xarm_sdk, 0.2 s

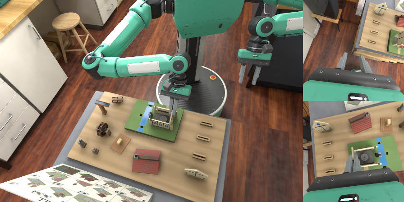R 556 -244 135, 44 -22 -87, -44 -90 0, 4. L 494 77 187, 50 -18 -85, -34 -94 0, 40. Camera 987 -314 848, -57 -1 -82, 11 99 -9
right.set_servo_cartesian([556.4, -243.6, 134.9, 179.8, -29.7, -26.1])
right.set_gripper_position(30)
left.set_servo_cartesian([494.1, 77.3, 186.6, 179.7, -32.3, -19.7])
left.set_gripper_position(310)

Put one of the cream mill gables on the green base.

right.set_servo_cartesian([556.2, -243.7, 129.7, 179.8, -29.7, -26.0])
right.set_gripper_position(0)
left.set_servo_cartesian([494.0, 77.5, 186.4, 179.7, -32.3, -19.7])
